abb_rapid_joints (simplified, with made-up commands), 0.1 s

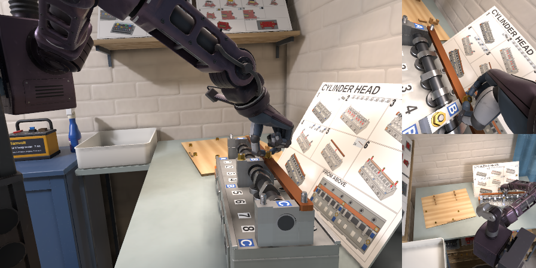R joints 56 118 -92 101 101 -19 -1, 262 -573 131, 0 0 -100, 94 -34 0, 6, tips 15 26 90, 15 51 92, 6 38 58, -8 34 53, -18 33 47. Torso joints 696. Base. Camera -214 -808 294, 74 64 -21, 65 -76 -5
MoveAbsJ [55.8,117.8,-91.6,101.2,101.4,-19.2,-0.9], v10, fine, tool0;
g_MoveTo 6.3;
Set_thumb [15.3,25.6,89.9];
Set_index [14.9,51.4,91.7];
Set_middle [5.6,37.6,58.1];
Set_ring [-8.0,34.3,52.6];
Set_little [-18.2,33.1,47.3];
Set_torso [695.7];
Set_base [0.0,0.0,0.0];

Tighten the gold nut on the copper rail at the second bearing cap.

MoveAbsJ [55.8,117.7,-91.5,101.2,101.3,-19.2,-0.8], v10, fine, tool0;
g_MoveTo 8.8;
Set_thumb [10.3,24.6,89.9];
Set_index [19.9,52.4,91.7];
Set_middle [5.6,37.6,57.3];
Set_ring [-8.1,34.3,51.9];
Set_little [-18.0,33.1,46.9];
